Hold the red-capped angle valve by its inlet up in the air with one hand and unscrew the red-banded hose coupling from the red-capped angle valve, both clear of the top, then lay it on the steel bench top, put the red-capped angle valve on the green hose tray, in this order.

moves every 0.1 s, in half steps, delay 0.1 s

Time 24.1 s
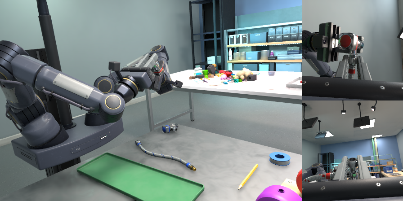C514 R498514446552440561577500436020e400509412 L493520453478443420539420546019e510527574

R496502493520502482500 L494496502480502516500
R497500497510502491500
L492496500496502501500
hold
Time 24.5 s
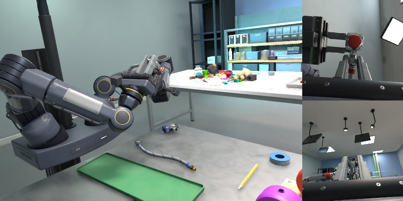C514 R497514445547430555576500435020e403514411 L493520453483435426546428553019e513535571

R500498500
hold
L498498501500500500500
hold
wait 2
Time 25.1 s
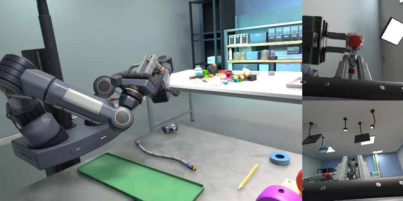C514 R498514445547431555576500435020e403514411 L493520453484434426546429553019e513535570

L496498501499500498512
hold
L496498501500500500500
hold
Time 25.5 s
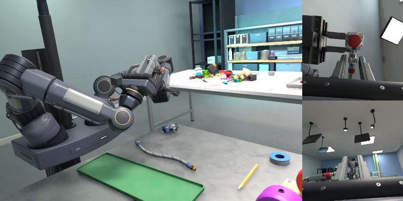C514 R498514445547431555576500435020e403514411 L493520453483434426546429553031e513535570

hold
R499496502497500503500 L496498501505500494500
R499496504490500509500 L494498500511502488500
R500494506478500519500 L494500500523502479500
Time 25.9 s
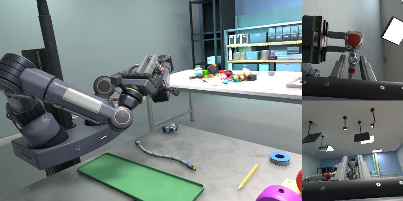C514 R498514445549434557576500435020e402512411 L492520453481438424543425550031e512532572

R503494510467500528500 L496502501533500472500
R506494513457498537500 L496502501543500463500
R508496514450500544500 L496502501552500456500
R510496514445500547500 L498504499555500453500
